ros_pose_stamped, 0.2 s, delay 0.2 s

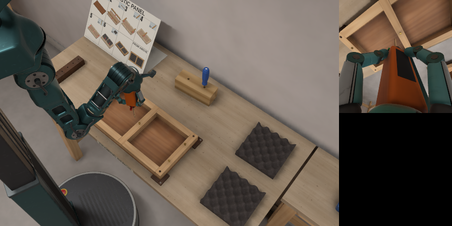R 365 37 208, -1 -2 -100, -64 -77 2, 39, tips 0 -24 150, 25 14 152, -27 15 152. Base. Camera 101 -745 1351, 26 48 -84, 87 -48 0
pose: {position: {x: 0.3651, y: 0.0366, z: 0.2075}, orientation: {x: 0.939, y: -0.342, z: 0.001, w: 0.011}}
gripper: {position: 0.0389}
thumb: {thumb_x: 0.0000, thumb_y: -0.0236, thumb_z: 0.1503}
index: {index_x: 0.0249, index_y: 0.0144, index_z: 0.1517}
middle: {middle_x: -0.0268, middle_y: 0.0155, middle_z: 0.1517}
base: {forward: 0.0000, left: 0.0000, turn_left: 0.000}

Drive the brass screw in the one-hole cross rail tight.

pose: {position: {x: 0.3758, y: 0.0138, z: 0.2021}, orientation: {x: 0.927, y: -0.375, z: 0.003, w: 0.019}}
gripper: {position: 0.0241}
thumb: {thumb_x: 0.0000, thumb_y: 0.0017, thumb_z: 0.1367}
index: {index_x: -0.0122, index_y: -0.0067, index_z: 0.1276}
middle: {middle_x: 0.0094, middle_y: -0.0056, middle_z: 0.1291}
